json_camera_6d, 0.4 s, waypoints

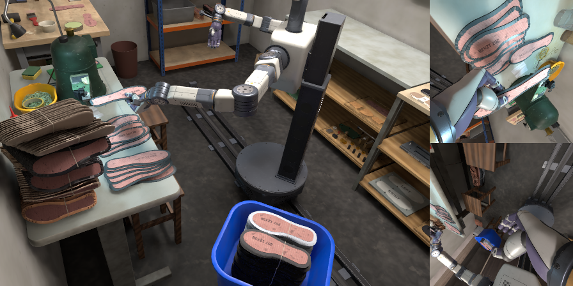R -20 -597 1909, -4 63 -77, -20 75 63, 47, tips 16 15 124, 21 77 125, 4 77 126, -12 78 122, -28 80 109. L -374 -195 1404, -75 -48 46, 15 -79 -59, 0, tips 15 -36 124, 21 -51 126, 4 -51 124, -13 -46 121, -27 -49 109. Base. Camera 1706, 6 -76 -65
{"right": {"position": [-0.020, -0.597, 1.909], "rotation": [-0.979, -0.178, -0.095, -0.198, 0.753, 0.628], "gripper": 0.047, "thumb": [0.016, 0.015, 0.124], "index": [0.021, 0.077, 0.125], "middle": [0.004, 0.077, 0.126], "ring": [-0.012, 0.078, 0.122], "little": [-0.028, 0.080, 0.109]}, "left": {"position": [-0.374, -0.195, 1.404], "rotation": [-0.647, 0.372, -0.666, 0.151, -0.794, -0.589], "gripper": 0.000, "thumb": [0.015, -0.036, 0.124], "index": [0.021, -0.051, 0.126], "middle": [0.004, -0.051, 0.124], "ring": [-0.013, -0.046, 0.121], "little": [-0.027, -0.049, 0.109]}, "base": [0.000, 0.000, 0.000]}

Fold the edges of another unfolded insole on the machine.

{"right": {"position": [-0.019, -0.597, 1.907], "rotation": [-0.979, -0.184, -0.088, -0.198, 0.752, 0.629], "gripper": 0.047, "thumb": [0.015, 0.015, 0.124], "index": [0.021, 0.077, 0.125], "middle": [0.004, 0.077, 0.126], "ring": [-0.012, 0.078, 0.122], "little": [-0.028, 0.080, 0.109]}, "left": {"position": [-0.307, -0.243, 1.462], "rotation": [-0.794, 0.261, -0.549, 0.165, -0.776, -0.608], "gripper": 0.000, "thumb": [0.015, -0.049, 0.120], "index": [0.020, -0.042, 0.122], "middle": [0.004, -0.052, 0.124], "ring": [-0.012, -0.043, 0.120], "little": [-0.028, -0.049, 0.109]}, "base": [0.000, 0.000, 0.000]}
